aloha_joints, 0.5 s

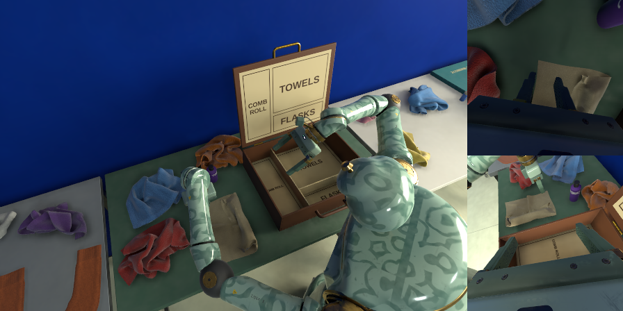R joints 126 75 -84 141 -103 63 6, 464 -163 201, 50 59 -64, 76 -65 0, 110. L joints 95 12 -62 66 109 -123 55, 669 77 46, 11 -9 -99, -57 -82 1, 35. Torso joints 157. Base. Camera 252 423 924, 39 -53 -75, -84 -55 -5
[1.666, 0.212, -1.082, 1.154, 1.897, -2.147, 0.967, 0.32, 2.205, 1.312, -1.462, 2.465, -1.797, 1.098, 0.102, 1.00, 0.157, 0.000, 0.000, 0.000]

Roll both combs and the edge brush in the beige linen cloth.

[1.621, 0.199, -1.080, 1.125, 1.819, -2.086, 0.907, 0.32, 2.205, 1.312, -1.462, 2.465, -1.797, 1.098, 0.102, 1.00, 0.157, 0.000, 0.000, 0.000]
